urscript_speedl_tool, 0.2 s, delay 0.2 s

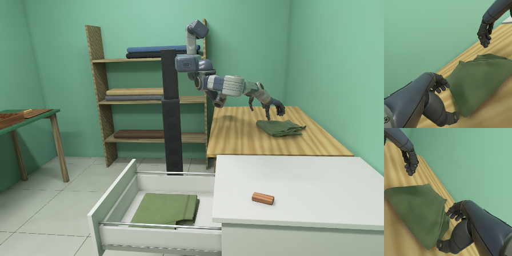R 479 417 1502, 19 98 10, 87 -21 45, 62, tips 15 8 125, 21 85 125, 4 85 126, -13 86 122, -28 88 109. L 436 417 1715, 21 98 -2, -97 21 7, 62, tips 15 -8 124, 21 -85 125, 4 -86 126, -13 -86 122, -27 -88 109. Base. Camera 747, -1 30 95, 100 4 0

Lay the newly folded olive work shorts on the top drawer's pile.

speedl(in_tool([-0.001, -0.008, -0.002, 0.00, 0.00, 0.00]), a=5) # right
rq_move(90) # right
set_thumb([0.000, 0.000, 0.000]) # right
set_index([0.000, 0.000, 0.000]) # right
set_middle([0.000, 0.000, 0.000]) # right
set_ring([0.000, 0.000, 0.000]) # right
set_little([0.000, 0.000, 0.000]) # right
speedl(in_tool([0.000, 0.006, 0.004, 0.02, 0.00, -0.01]), a=5) # left
rq_move(90) # left
set_thumb([0.000, 0.000, 0.000]) # left
set_index([0.000, 0.000, 0.000]) # left
set_middle([0.000, 0.000, 0.000]) # left
set_ring([0.000, 0.000, 0.000]) # left
set_little([0.000, 0.000, 0.000]) # left
set_base([0.000, 0.000, 0.00])
